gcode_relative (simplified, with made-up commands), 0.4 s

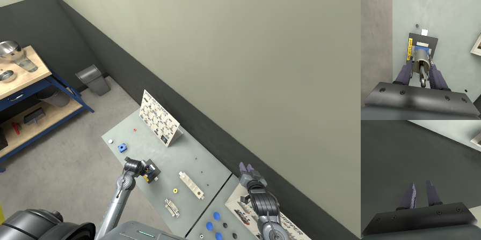R 363 -300 354, 71 0 -71, 0 100 0, 30. L 210 266 151, 0 0 -100, 87 -50 0, 45. Base. Head 15 64. Camera 220 16 1032, 42 11 -90, 26 -97 0

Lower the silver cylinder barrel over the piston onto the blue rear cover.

T2 G91 G1 X0.1 Y-0.1 Z-16.7 A0.0 B0.0 C0.0 S35.3
